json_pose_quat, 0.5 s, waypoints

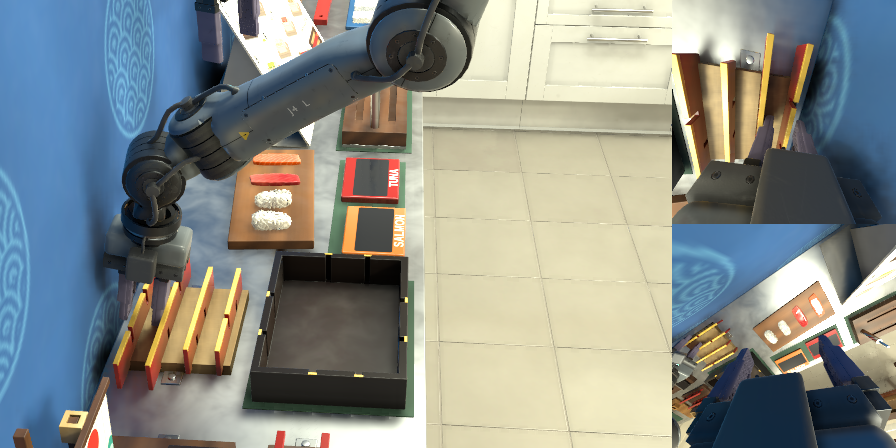R 536 -76 269, 0 0 -100, 0 -100 0, 94. L 490 259 45, 18 6 -98, 92 34 19, 29. Base. Camera -104 996 784, 34 -76 -56, -91 -41 0
{"right": {"position": [0.536, -0.076, 0.269], "rotation": [0.000, 1.000, 0.000, 0.000], "gripper": 0.094}, "left": {"position": [0.490, 0.259, 0.045], "rotation": [0.055, 0.568, 0.817, 0.078], "gripper": 0.029}, "base": [0.000, 0.000, 0.000]}

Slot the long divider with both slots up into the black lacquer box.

{"left": {"position": [0.491, 0.259, 0.037], "rotation": [0.056, 0.568, 0.817, 0.078], "gripper": 0.000}}
